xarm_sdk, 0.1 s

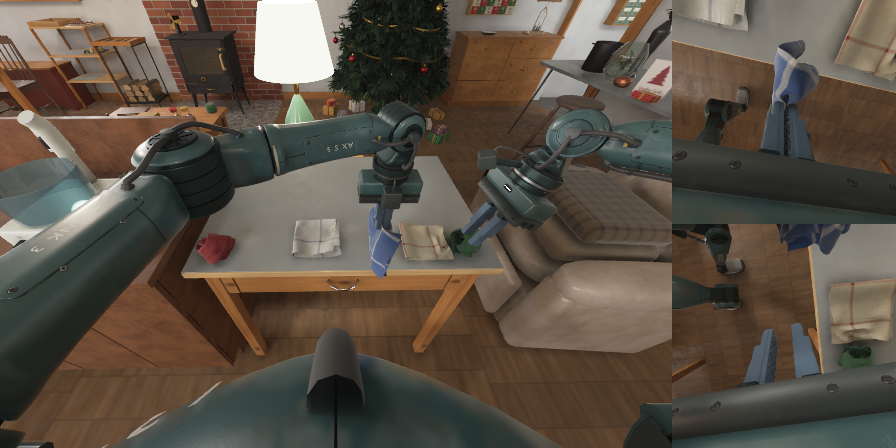R 430 -264 971, -3 34 -94, 100 9 0, 18. L 486 -98 947, 0 0 -100, 1 -100 0, 3. Base. Head 0 45. Camera 109 0 1319, 71 0 -71, 0 -100 0
right.set_servo_cartesian([430.0, -264.0, 970.8, 180.0, -19.9, 95.1])
right.set_gripper_position(138)
left.set_servo_cartesian([485.6, -98.4, 946.9, -179.9, 0.0, 0.5])
left.set_gripper_position(23)
base.move(0.0, 0.0, 0.0)
head.move(0.0, 45.0)

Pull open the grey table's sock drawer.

right.set_servo_cartesian([430.9, -264.0, 970.3, 180.1, -19.9, 95.1])
left.set_servo_cartesian([486.6, -98.3, 946.4, -179.9, 0.1, 0.5])
left.set_gripper_position(27)
base.move(-36.2, -2.9, -0.1)
